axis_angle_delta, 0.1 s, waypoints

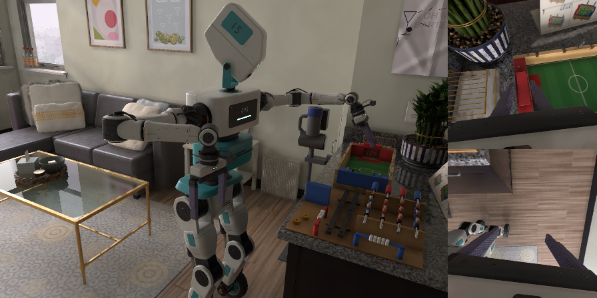R 287 -389 78, 0 0 -100, 0 -100 0, 128. L 524 637 105, 52 9 -85, 19 -98 1, 43. Base. Camera 955 -1165 655, -58 74 -34, 78 62 2

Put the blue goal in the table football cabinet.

left position: -0.3 -0.5 2.5; rotation: 0.85 -0.50 0.18 0.1
